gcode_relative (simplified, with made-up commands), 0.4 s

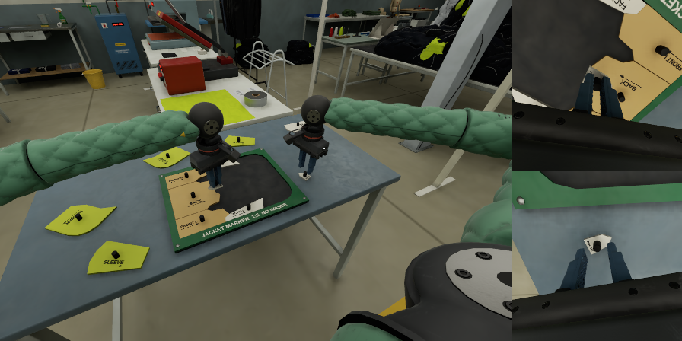R 584 -503 43, 0 1 -100, 99 11 0, 30. L 643 -190 66, 1 0 -100, -23 97 0, 11. Base. Camera 136 -49 530, 67 -38 -63, -49 -87 0

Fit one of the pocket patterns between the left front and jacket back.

T1 G91 G1 X0.2 Y-0.4 Z-0.8
T2 G91 G1 X-35.1 Y9.3 Z-19.2 A-0.3 B0.3 C-4.6 S0.0
